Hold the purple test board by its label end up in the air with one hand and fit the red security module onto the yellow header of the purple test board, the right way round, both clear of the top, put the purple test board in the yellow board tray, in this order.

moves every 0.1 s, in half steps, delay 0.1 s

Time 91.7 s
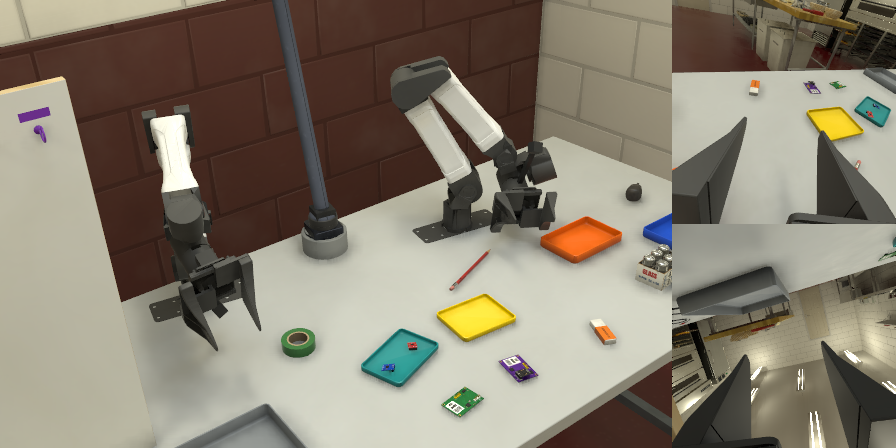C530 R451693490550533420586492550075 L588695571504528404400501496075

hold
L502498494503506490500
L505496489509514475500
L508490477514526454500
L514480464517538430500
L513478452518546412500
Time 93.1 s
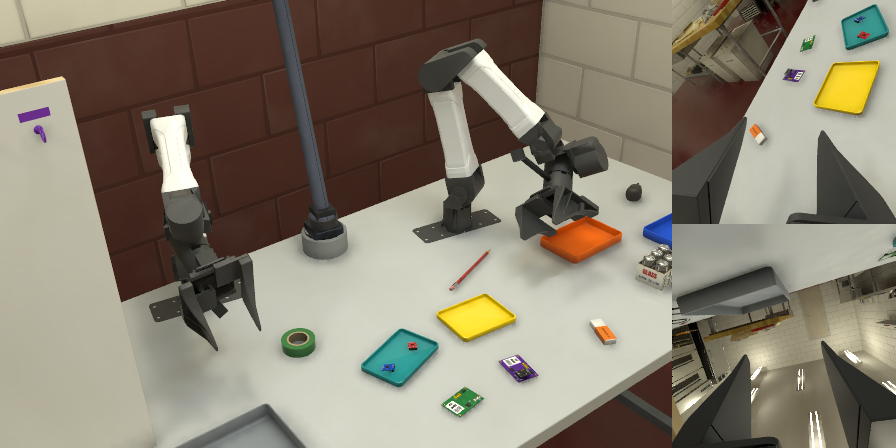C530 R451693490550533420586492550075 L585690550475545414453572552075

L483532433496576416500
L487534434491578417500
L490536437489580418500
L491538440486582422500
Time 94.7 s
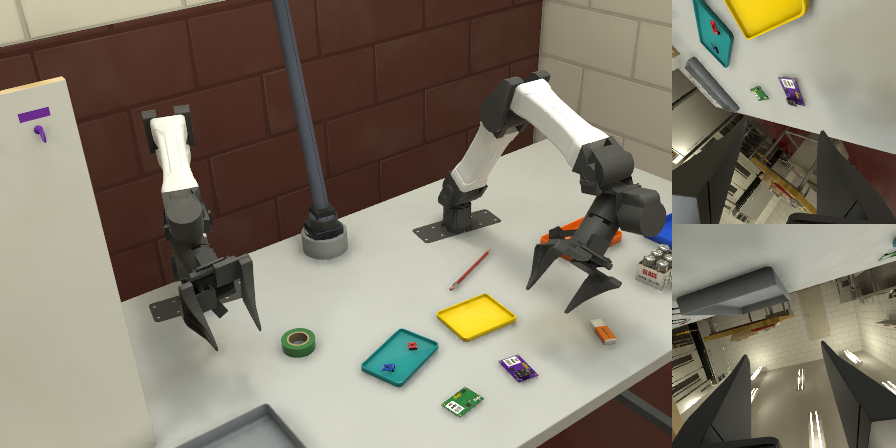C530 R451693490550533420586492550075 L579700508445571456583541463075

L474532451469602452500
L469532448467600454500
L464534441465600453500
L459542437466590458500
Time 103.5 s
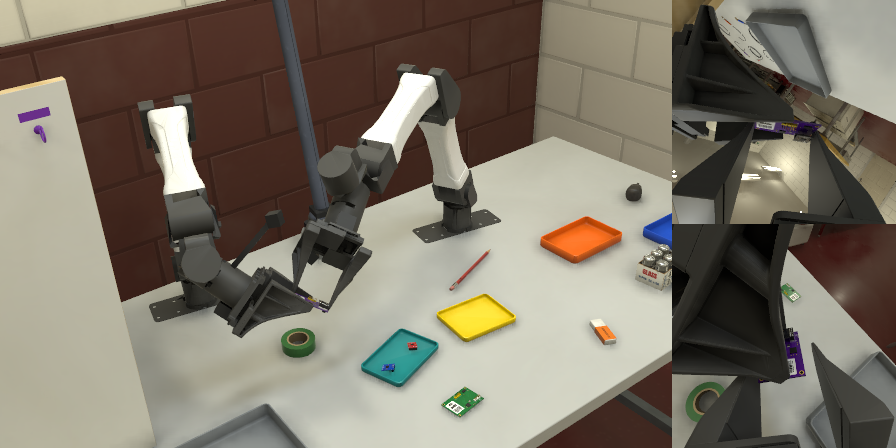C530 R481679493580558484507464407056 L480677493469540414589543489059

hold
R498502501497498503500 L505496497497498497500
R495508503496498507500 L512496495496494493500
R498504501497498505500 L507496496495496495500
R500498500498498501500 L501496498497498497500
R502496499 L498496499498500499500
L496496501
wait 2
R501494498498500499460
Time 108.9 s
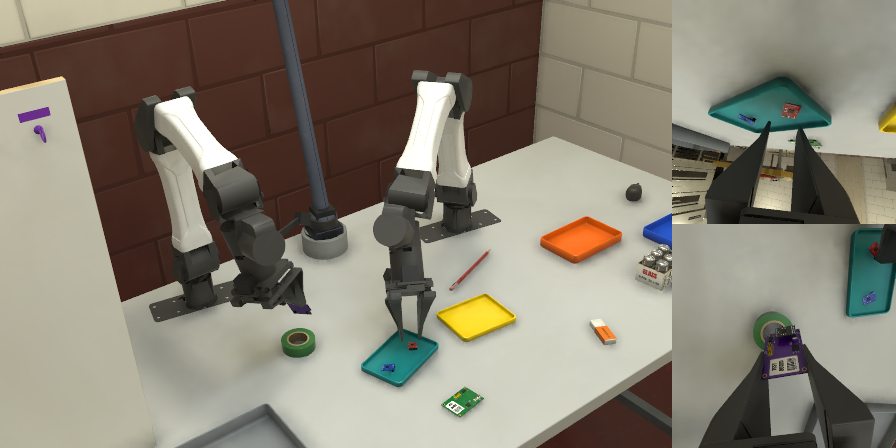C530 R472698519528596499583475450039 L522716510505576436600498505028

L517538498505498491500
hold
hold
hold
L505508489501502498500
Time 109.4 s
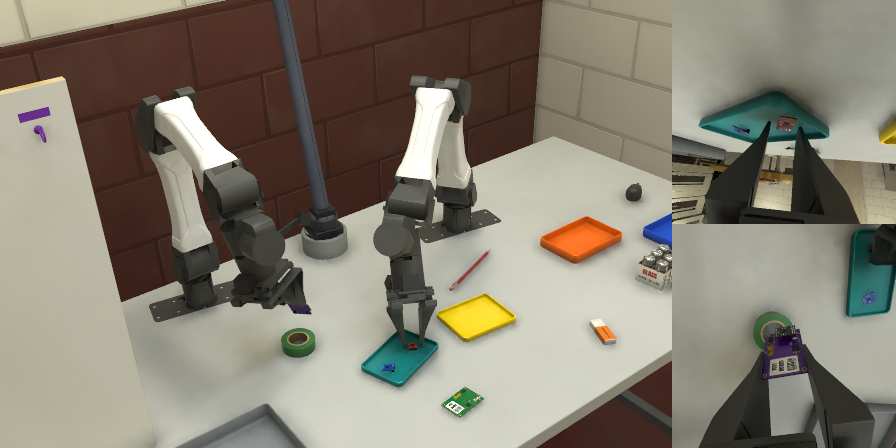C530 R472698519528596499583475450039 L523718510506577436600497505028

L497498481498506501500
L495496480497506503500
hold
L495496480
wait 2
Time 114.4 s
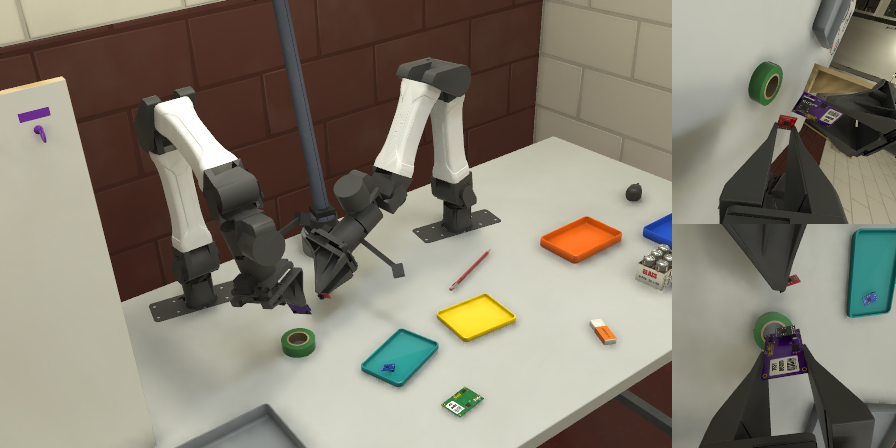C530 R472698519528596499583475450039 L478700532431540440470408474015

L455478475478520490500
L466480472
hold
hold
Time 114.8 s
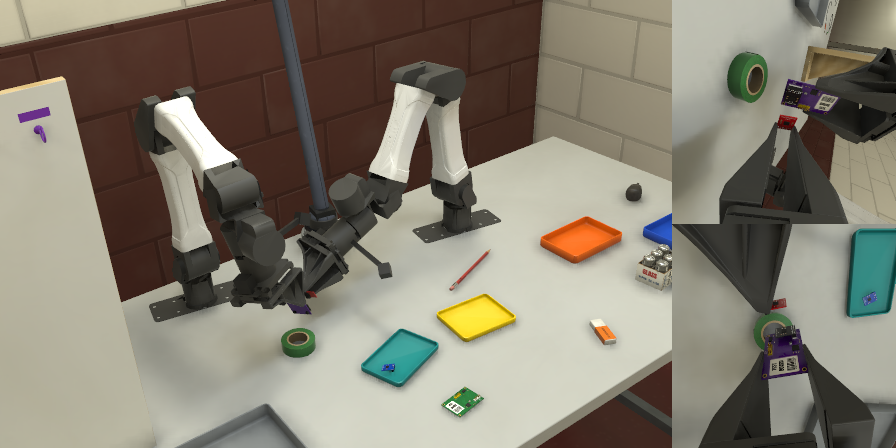C530 R472698519528596499583475450039 L474696529427536441466407484015

hold
L482510489502500492500
L470508480502498492500
L462502473
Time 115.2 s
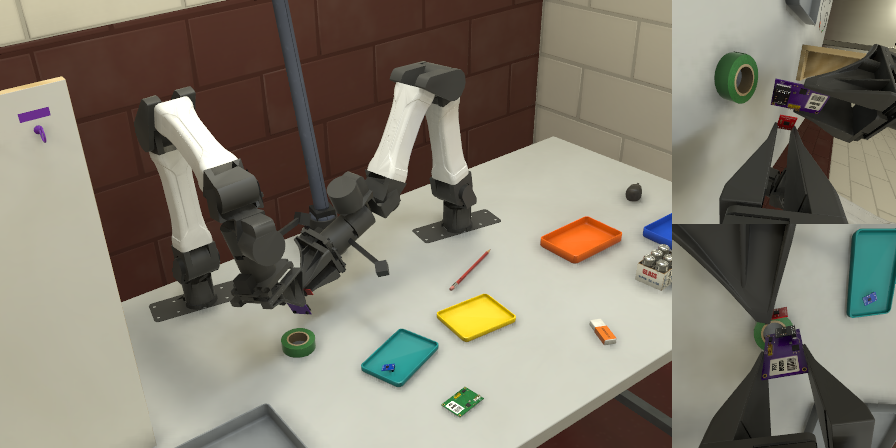C530 R472698519528596499583475450039 L472696528427537442466407485015

L464496472499498496500
L472498482499498496500
L484504491
L494506498501498496500
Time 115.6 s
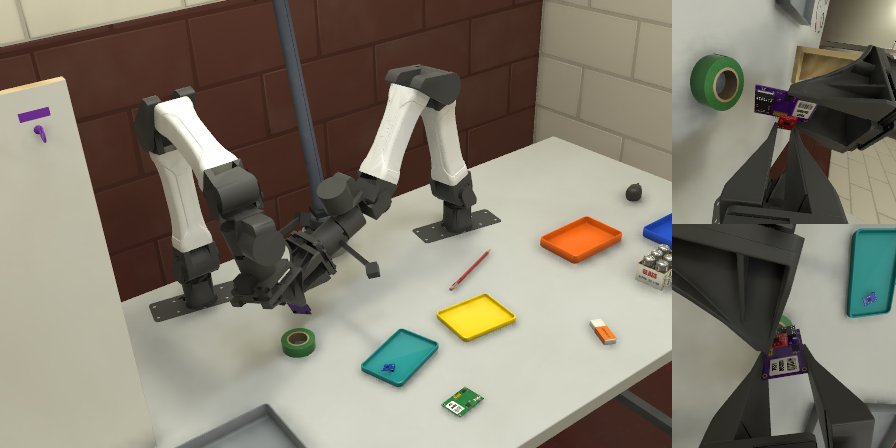C530 R472698519528596499583475450039 L468694525428535441466407486015

L502504501501500498500
L502500501
L502500501500500500500
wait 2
R503494511501490496500 L510516503509494498500
R511488511503486490500 L514526504514492495500
R510488509500490492500 L509520505511494497500
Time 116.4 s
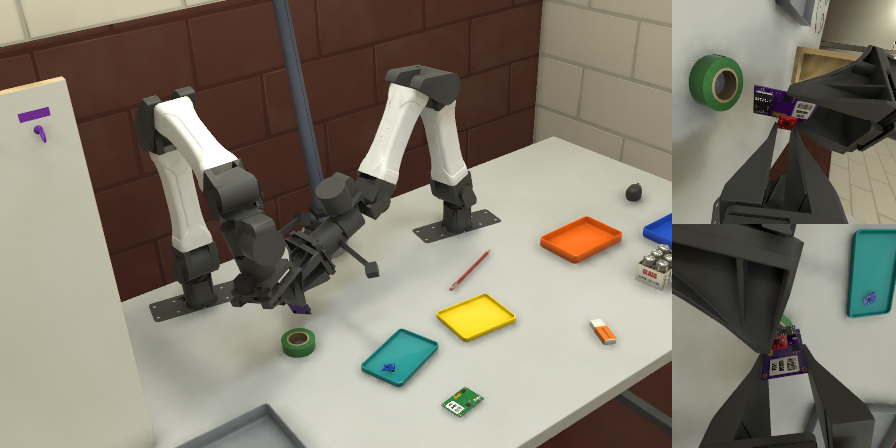C530 R472698519528596499584475451039 L469694525428536440466407485015

R507490504502496494500 L503510503504498499500
R504492499 L499500502
R502492499499500498500 L498496501
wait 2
R506490508507504498500 L498496501496502499500
R508488515512506495500 L498494501495502497500
R508490510507506496500 L498496501496502499500
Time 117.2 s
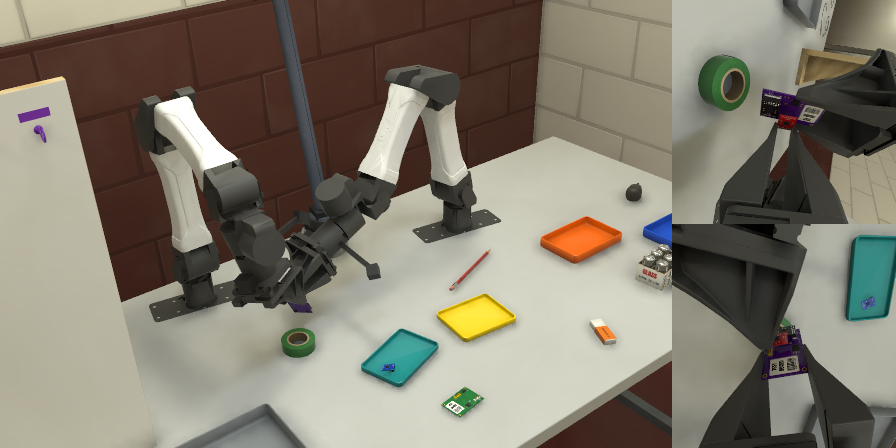C530 R473697520529596500584475452039 L469695525429538441465408483015

R507492506505502497500 L499496502498500499500
R508488515507500496500 L503498497498498499500
R512480532517496492500 L508498492498496499500
R516474550526496488500 L512500485498492499500
R518468565533494486500 L515500481
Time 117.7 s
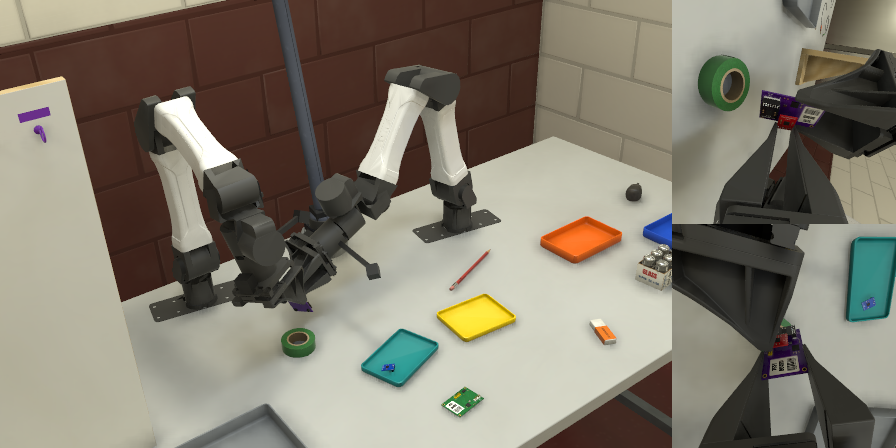C530 R473697520529596501584475451039 L469695525429538441465408483015

R517468567533494486500 L515500483498492499500
L513500483
hold
R518468563
R519466567533494484500 L513500483498492499500
R523456585543494480500 L519502476497488497500
R527446609554492477500 L525502469497484497500
R531432631567492473500 L531504461495482497500
R533420652579490468500 L537506454495478497500
R536404671590490464500 L544506446495474497500
R539388691602490461500 L550508439495470497500
R544372707615494459500 L557510435495466497500
R546358720626496455500 L564510430496462499500
R543356723625492453500 L563508428493464494500
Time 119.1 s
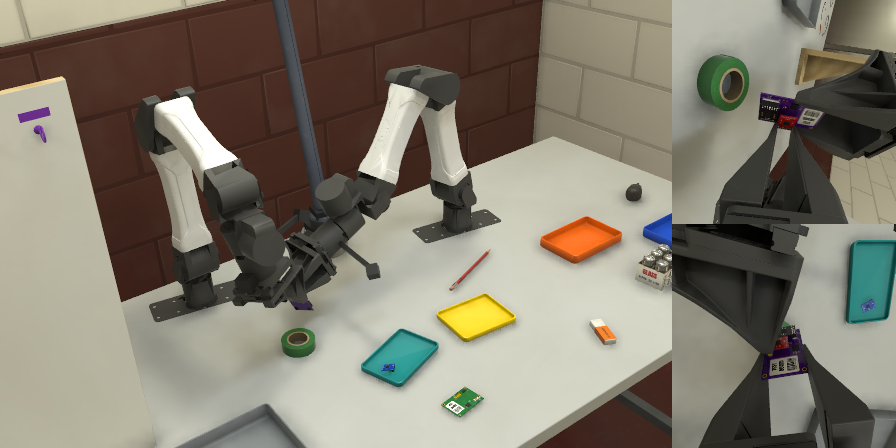C530 R473697523530595505584476451039 L470695524430538440465408483015

R541356724623486450500 L563506428488466491500
R541356723623488452500 L563506428490466491500
R542356721625490453500 L563508430491466494500
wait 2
R535372692609492459500 L554506438493470496500
R530388664592494465500 L545504448495474497500
R525404635579496470500 L536502458495478497500
R523420608563496476500 L528502466497482497500
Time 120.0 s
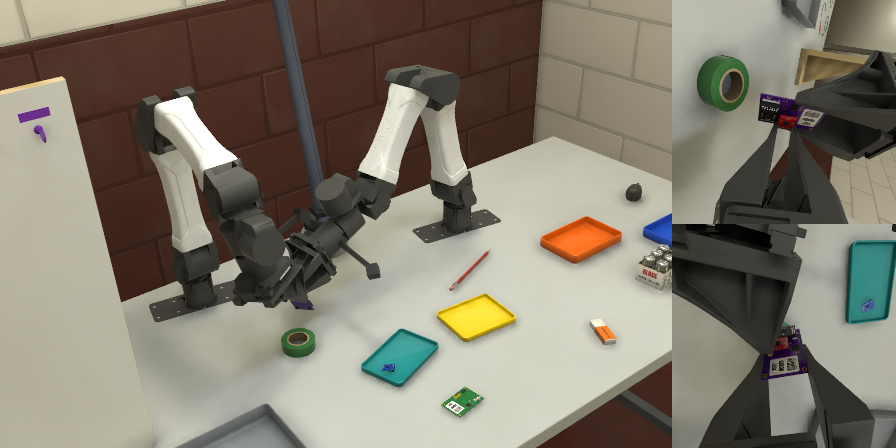C530 R473696523531595505583476450039 L470695524430537439465408483015

R517440581549498480500 L521506477499488498500
R514458556533498486500 L516508486501492496500
R509478529519500491500 L509510496503496497500
R506494502503500497500 L502510507505500497500
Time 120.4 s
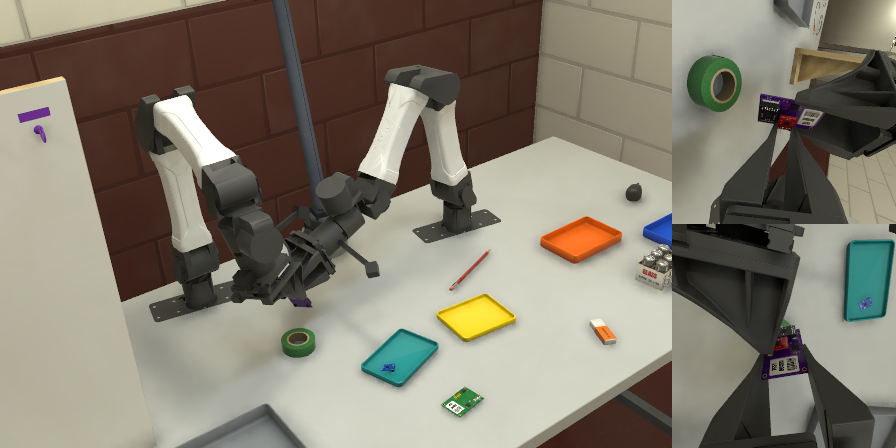C530 R472695520530595502583475449039 L468693524428535440467407486015

R500508475489502501500 L494510515505504497500
R497518451476502506500 L487510524505508497500
R495522449475504508500 L487510524
R497522451475502508500 L490510520
hold
L491510518505506497500
R496518455
hold
R496516460480502505500
R503512480489500501500 L495510511505504497500
R508508500496498499500 L501510504505500497500
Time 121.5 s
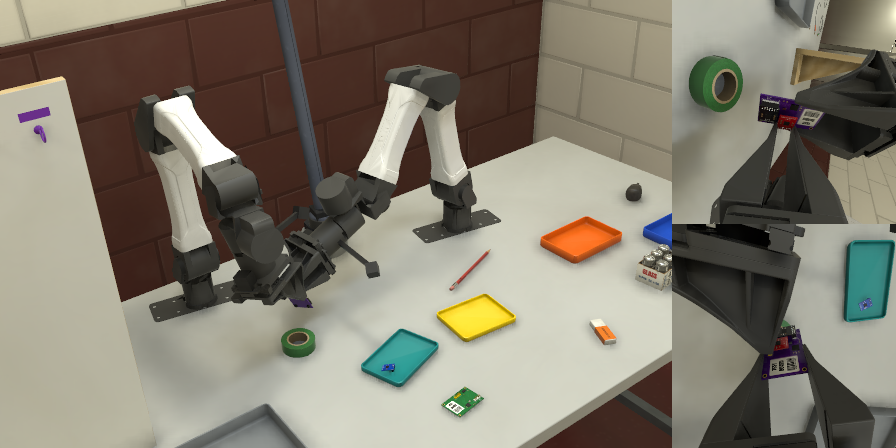C530 R473696520530595502583475450039 L469694525428535440467407485015

R509506505499498498500 L501510502
R508506502499498498500 L501510502503500497511
hold
hold
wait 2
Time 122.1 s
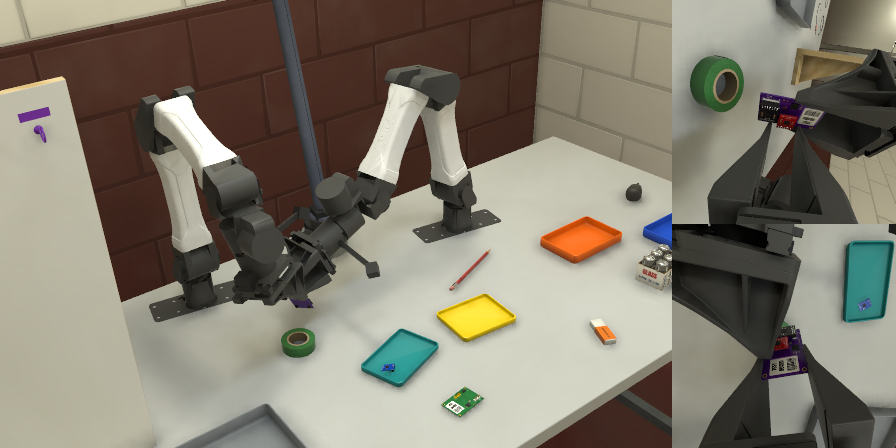C530 R473696520531595502583474450039 L469694524428536440466407485026

hold
L510506509503496497500
L519502513503492497524
L526498517502488494500
L528490520500486494540
L519470513495488497525
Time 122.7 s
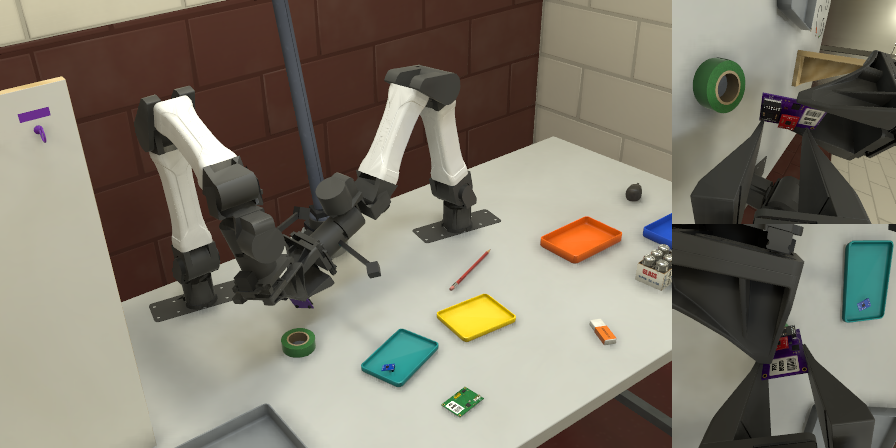C530 R473696520531595502583474450039 L470695525430537438465408484060

L509456498490488499500
L507474481493488496500
L505500466496490493500
L493504459497494497500
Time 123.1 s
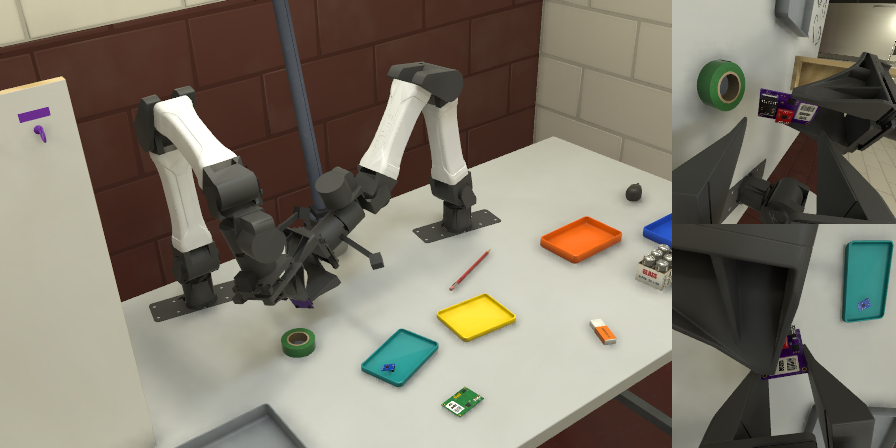C530 R473696520531595502583474451039 L472692525434537435465408484074

L483504454496498499500
L485510463
L491506473498500499500
hold
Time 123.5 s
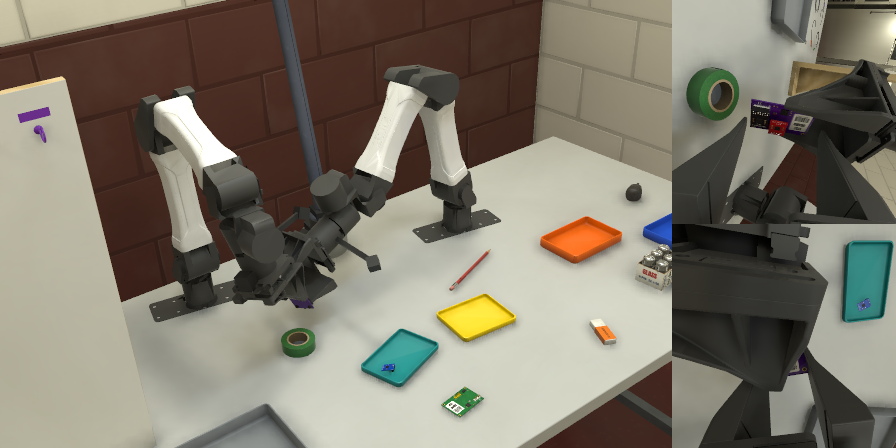C530 R473696520531595502583474451039 L471693521435537433464408484074

hold
L492494490496502501495
hold
L492496490496502501495
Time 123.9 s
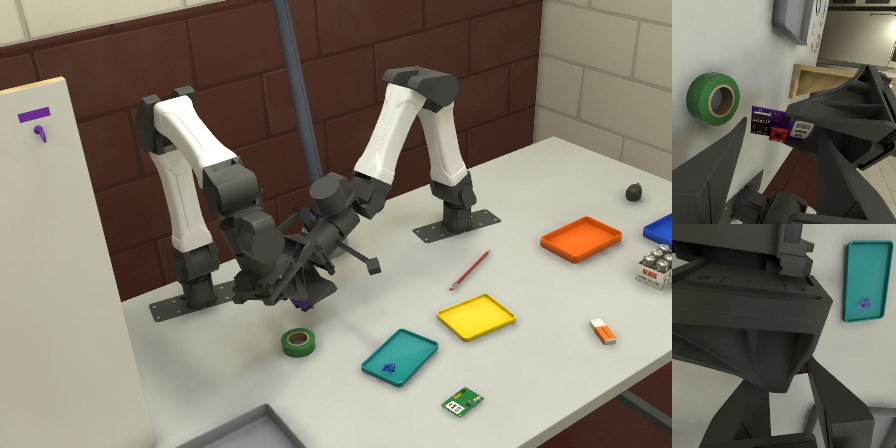C530 R473696520531595502583474451039 L470693520435536433465408484069

L492496490496502501495
L492496490496502501495
L492494490496502501495
L492492490496502501495
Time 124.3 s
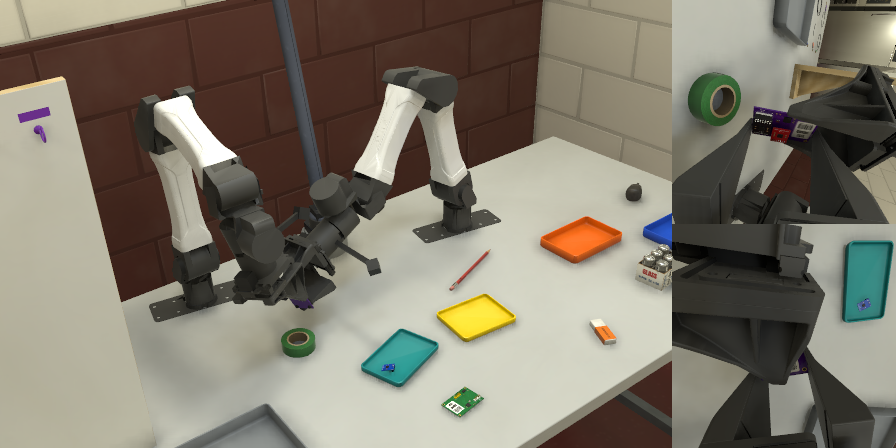C530 R473696520531595502583474451039 L470693520436537433464408484060

L492490490496502501495
hold
L492490490496502501495
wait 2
R501506502500500500517
hold
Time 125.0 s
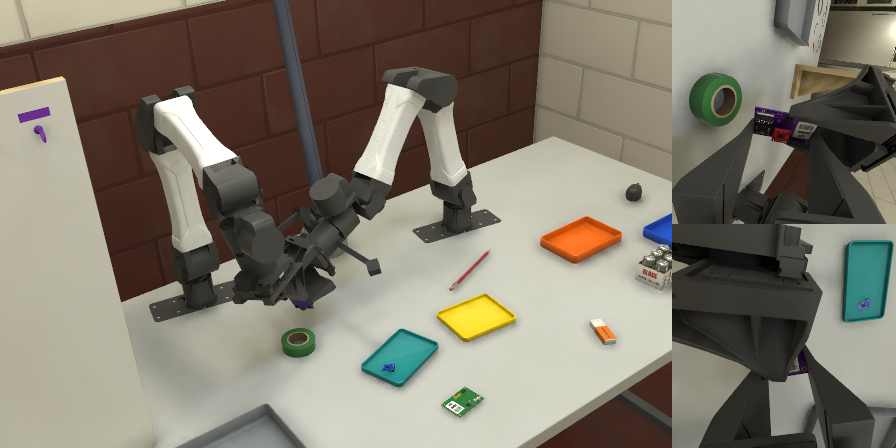C530 R473696520531595502583474451047 L471693520436537433464408484059

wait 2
R503500495502498501500
R502488484506496502500
R499470475510496503500 L510506501509500498500
R493442473512496503500 L542534522529494493500
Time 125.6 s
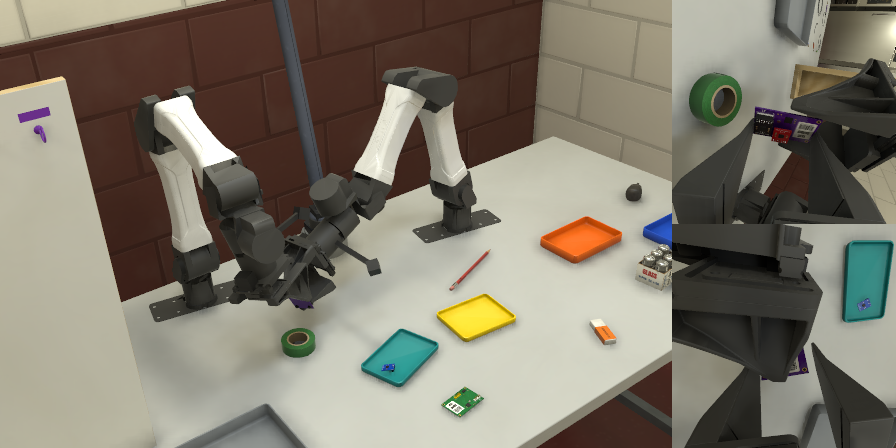C530 R473696520530595503583475450056 L470693520436537433464408484059

R480418488506498500500 L582554543553488489500
R468398518499498496500 L624562563573480484500
R465400538496498493500 L653552577583474485500
R467410545494496492500 L665530580586470488500
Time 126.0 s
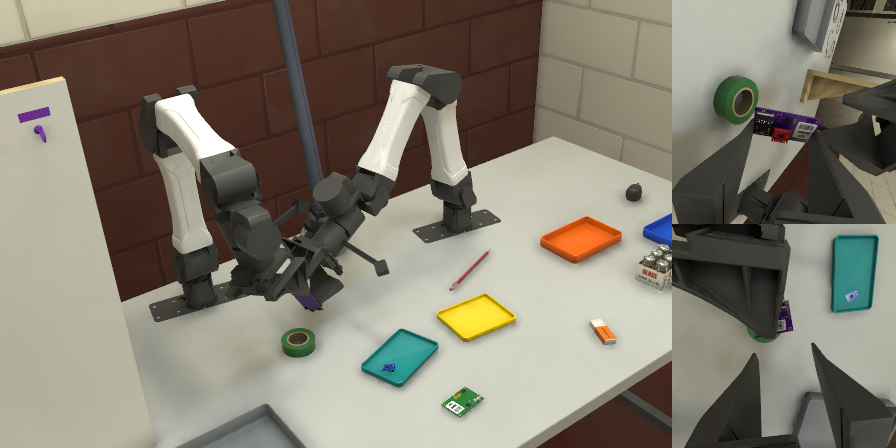C530 R472687515530596502583476450056 L479697523440550438462413468059

R474426534492496492500 L671520581588468491500
L672522586590470489500
L671528581590472487500
L666536576593474486500
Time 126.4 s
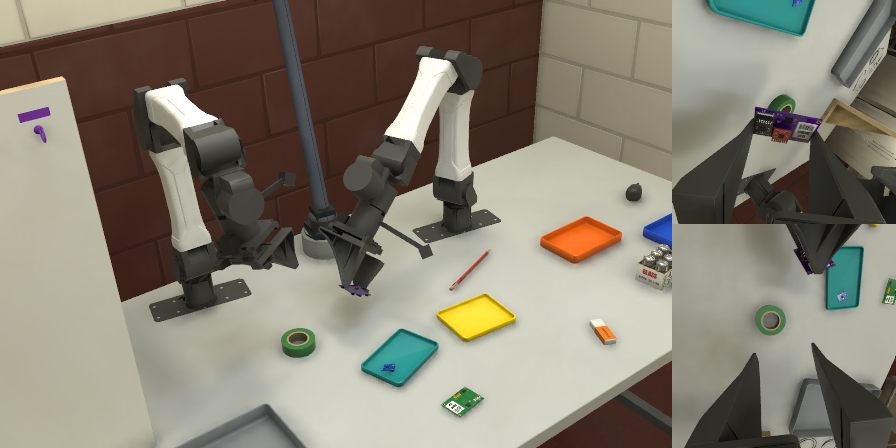C530 R468678519532595499582471451056 L502698530451571449466431436059

L664538569593474486500
L661536564592474488500
L657534549590474489500
L653534533586474490500
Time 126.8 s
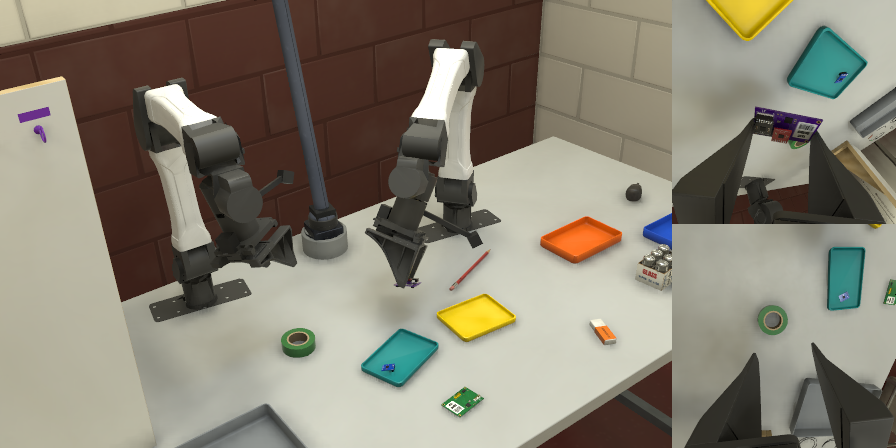C530 R468678520532595499583472451056 L526701533462588471476460411059

L645536514575476491500
L634542495560476491500
L606556491543482493500
L566572501
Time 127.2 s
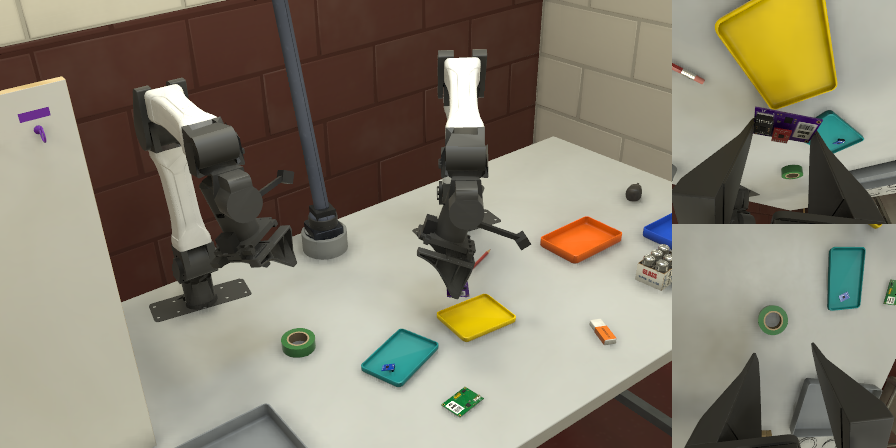C530 R468678520532595499583472451056 L548706531470595494491491401059

L532570511
L512550509
L504534507504504499500
hold
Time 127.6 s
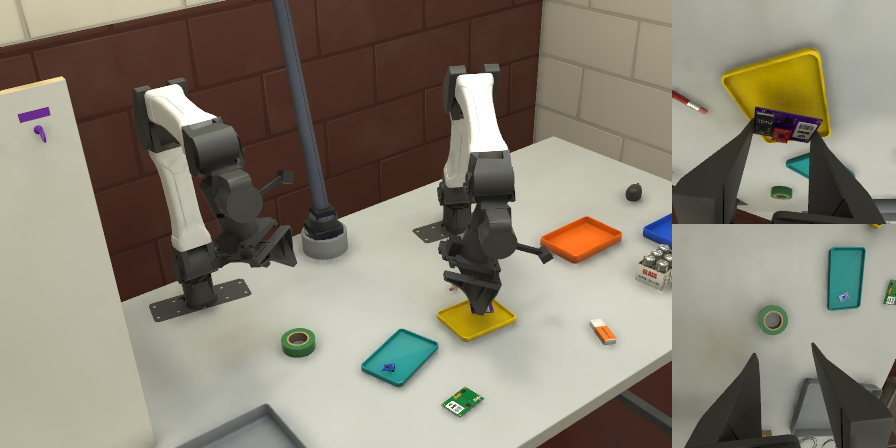C530 R468678520532595499583472451056 L554713531471596502495500400059

hold
L489538495499504504500
L479554494498506508500
L477564502502504509500
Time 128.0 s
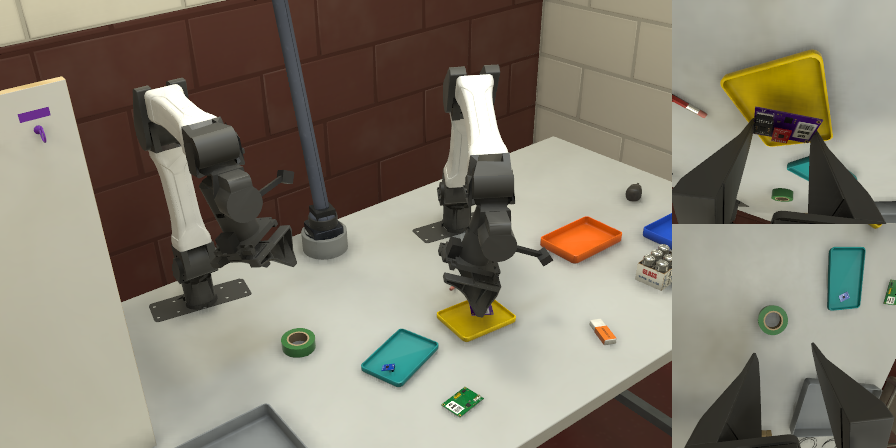C530 R468678520532595499583472451056 L554714531471596501495499400059

L478564511506504510500
L480548511
hold
hold
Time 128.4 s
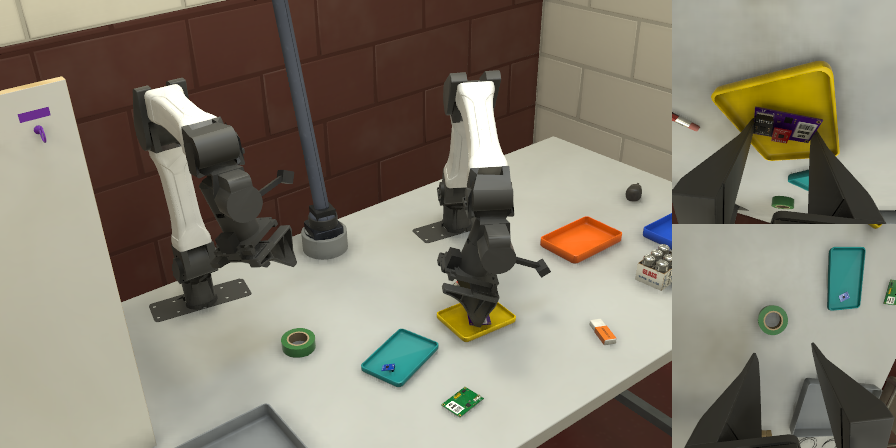C530 R468678520532595499583472451056 L553720532469595502494500400059

L486528507503502505510
hold
hold
hold
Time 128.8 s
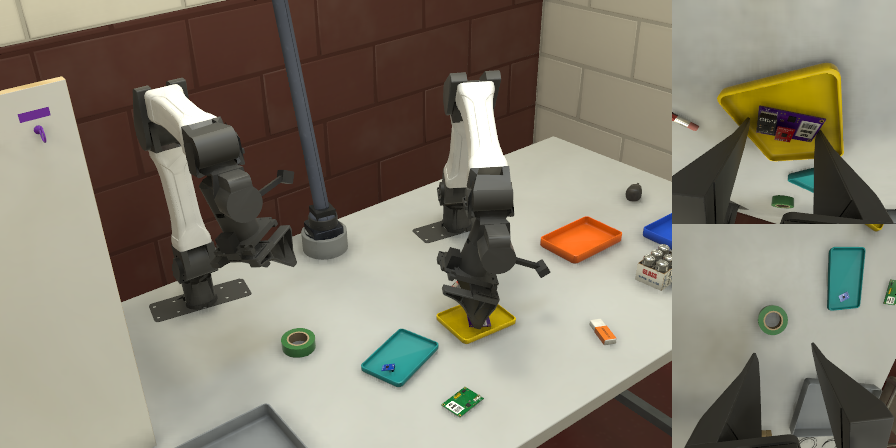C530 R468678520532595499583472451056 L552720532468595502494500400069

L487520509
L491480512
L494436521506502502500
L499408551508502502500
L503386582508502502500
L504378599
L505388605499502502500
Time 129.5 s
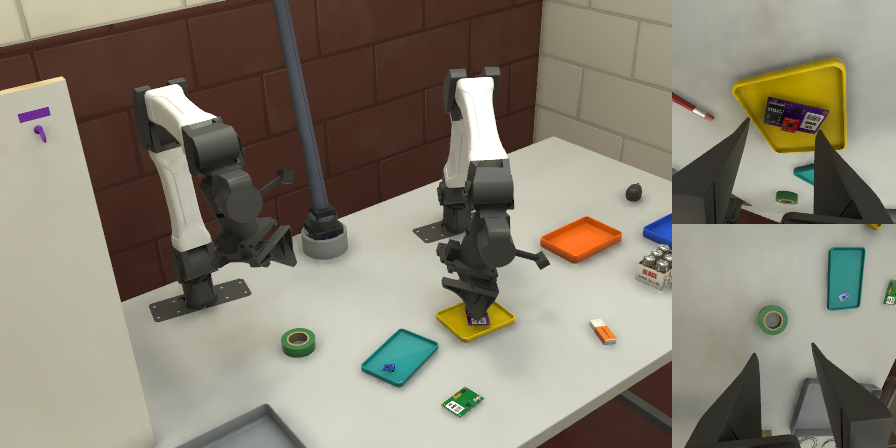C530 R468678520532595499583472451056 L553712537468595504494503400069

L502418598499502502500
L502452585504502501500
L502476561
hold
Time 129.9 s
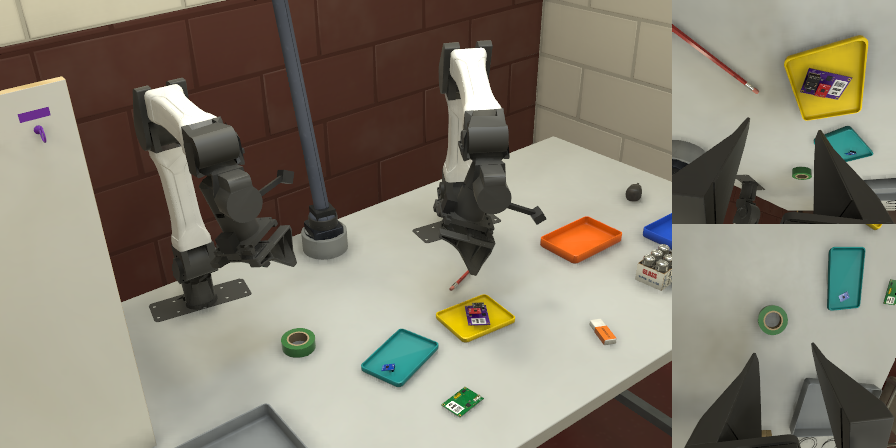C530 R468678520532595499583472451056 L553698548468595501494499400069

hold
hold
hold
hold
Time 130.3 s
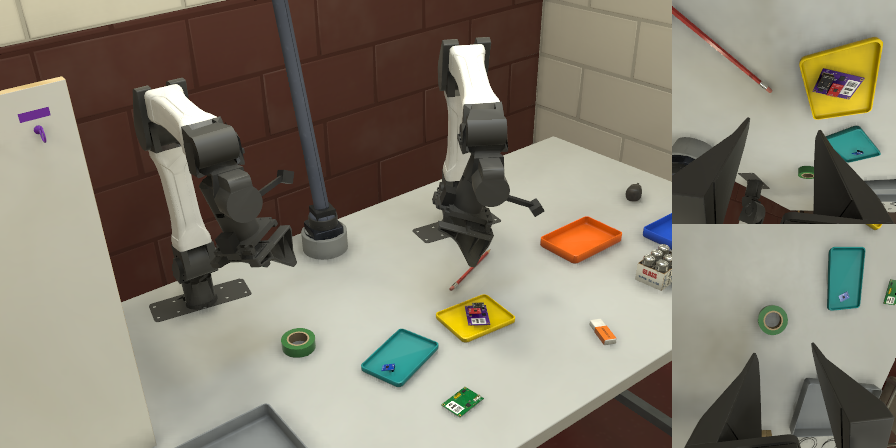C530 R468678520532595499583472451056 L553698550468595502494500400069

hold
hold
hold
hold
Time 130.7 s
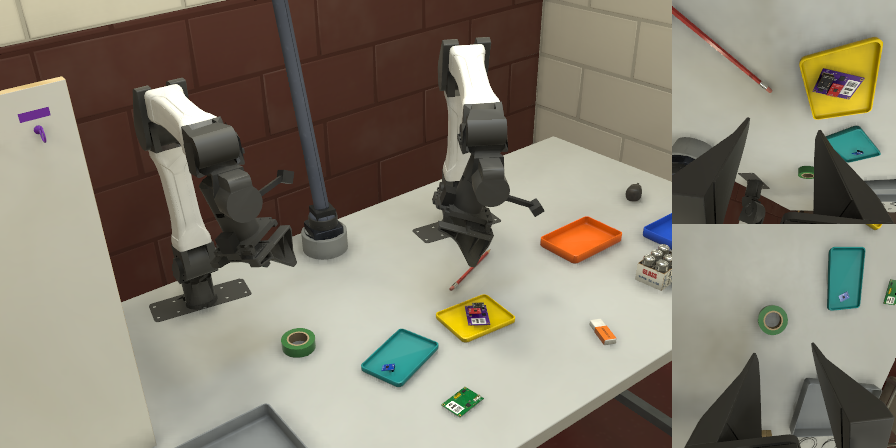C530 R468678520532595499583472451056 L553698550468595502494500400069

hold
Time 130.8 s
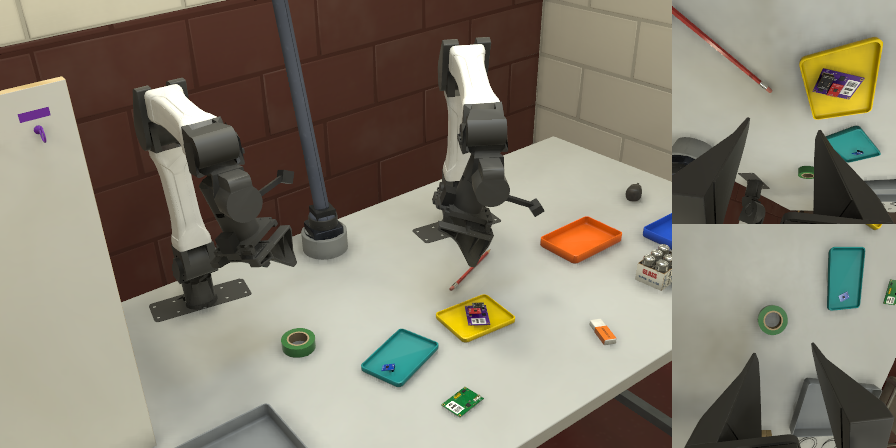C530 R468678520532595499583472451056 L553698550468595502494500400069

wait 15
R501488504
done
